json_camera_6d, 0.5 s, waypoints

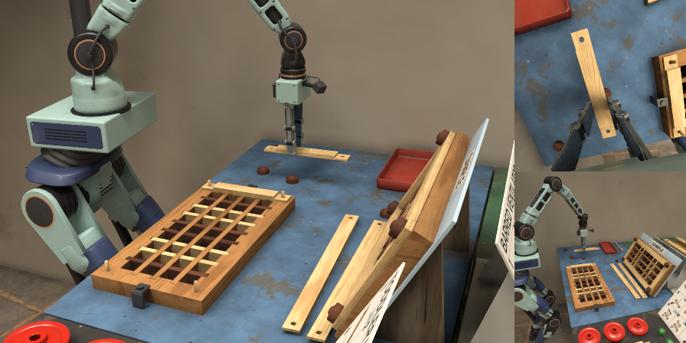R 98 -71 1615, 4 92 39, -41 37 -83, 31. Base. Camera 658, -3 -92 -38
{"arm": {"position": [0.098, -0.071, 1.615], "rotation": [0.910, 0.125, -0.395, -0.412, 0.368, -0.833], "gripper": 0.031}, "base": [0.000, 0.000, 0.000]}

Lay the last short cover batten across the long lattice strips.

{"arm": {"position": [-0.008, -0.005, 1.465], "rotation": [0.910, 0.128, -0.394, -0.413, 0.363, -0.835], "gripper": 0.000}, "base": [0.000, 0.000, 0.000]}
